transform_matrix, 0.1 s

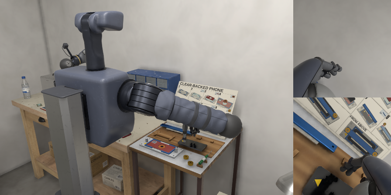R 516 -163 60, 0 1 -100, 100 0 0, 83, tips 15 -2 125, 24 97 126, 6 96 125, -10 40 66, -22 39 60. L 434 406 526, 71 -68 17, -67 -73 -14, 96, tips 15 12 123, 21 -106 124, 4 -106 125, -13 -107 122, -28 -104 102. Base. Camera -552 -718 701, 74 59 -32, 61 -79 -4
right matrix: -0.001 1.000 -0.004 0.516 1.000 0.001 0.005 -0.163 0.005 -0.004 -1.000 0.060; gripper: 0.083; thumb: 0.015 -0.002 0.125; index: 0.024 0.097 0.126; middle: 0.006 0.096 0.125; ring: -0.010 0.040 0.066; little: -0.022 0.039 0.060
left matrix: -0.220 -0.670 0.709 0.434 0.019 -0.729 -0.684 0.406 0.975 -0.137 0.173 0.526; gripper: 0.096; thumb: 0.015 0.012 0.123; index: 0.021 -0.106 0.124; middle: 0.004 -0.106 0.125; ring: -0.013 -0.107 0.122; little: -0.028 -0.104 0.102
base: 0.000 0.000 0.000

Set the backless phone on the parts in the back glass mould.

right matrix: -0.001 1.000 -0.003 0.522 1.000 0.001 0.002 -0.180 0.002 -0.003 -1.000 0.048; gripper: 0.084; ring: -0.010 0.040 0.067; little: -0.021 0.039 0.059
left matrix: -0.220 -0.670 0.709 0.434 0.018 -0.730 -0.684 0.407 0.975 -0.138 0.173 0.526
